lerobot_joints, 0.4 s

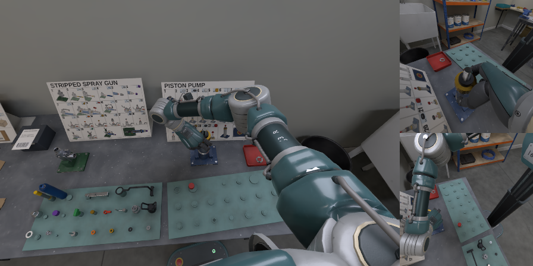R joints 71 12 -106 62 80 -109 -139, 513 -139 150, 20 -44 -87, -92 -38 -1, 51, tips 16 14 124, 24 80 126, 6 80 126, -10 40 66, -21 39 60. Torso joints 872. Base. Head -15 55. Camera 125 -21 782, 55 -15 -82, -26 -97 0
{"j1.pos": 70.9, "j2.pos": 12.3, "j3.pos": -105.6, "j4.pos": 61.5, "j5.pos": 80.1, "j6.pos": -109.4, "j7.pos": -138.6, "grip.pos": 53, "thumb_x.pos": 15.5, "thumb_y.pos": 13.8, "thumb_z.pos": 124.4, "index_x.pos": 23.6, "index_y.pos": 79.8, "index_z.pos": 125.5, "middle_x.pos": 5.8, "middle_y.pos": 80.2, "middle_z.pos": 125.6, "ring_x.pos": -9.8, "ring_y.pos": 39.9, "ring_z.pos": 65.8, "little_x.pos": -21.4, "little_y.pos": 38.8, "little_z.pos": 59.8, "t1.pos": 872.1, "forward.pos": 0.0, "left.pos": 0.0, "turn_left.pos": 0.0, "pan.pos": -15.0, "tilt.pos": 54.9}

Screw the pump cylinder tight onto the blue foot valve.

{"j1.pos": 80.7, "j2.pos": 18.2, "j3.pos": -124.8, "j4.pos": 92.4, "j5.pos": 61.5, "j6.pos": -95.8, "j7.pos": -155.2, "grip.pos": 53, "thumb_x.pos": 15.3, "thumb_y.pos": 13.2, "thumb_z.pos": 124.4, "index_x.pos": 23.6, "index_y.pos": 80.3, "index_z.pos": 125.5, "middle_x.pos": 5.9, "middle_y.pos": 80.8, "middle_z.pos": 125.6, "ring_x.pos": -9.8, "ring_y.pos": 39.7, "ring_z.pos": 66.1, "little_x.pos": -21.2, "little_y.pos": 38.7, "little_z.pos": 59.9, "t1.pos": 875.1, "forward.pos": -0.1, "left.pos": 0.0, "turn_left.pos": 0.0, "pan.pos": -14.9, "tilt.pos": 54.9}
